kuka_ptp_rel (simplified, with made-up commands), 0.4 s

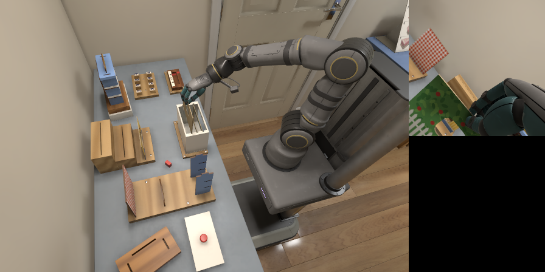R joints 32 -11 -21 130 66 45 -106, 377 -207 230, 34 -5 -94, 93 13 33, 0, tips 14 38 103, 18 49 105, 4 47 107. Torso joints 511. Base. Camera 508 349 810, -20 -55 -81, -96 27 5

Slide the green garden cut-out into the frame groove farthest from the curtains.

PTP_REL {A1 0.25, A2 4.03, A3 -1.77, A4 -0.72, A5 2.80, A6 2.69, A7 -2.60}
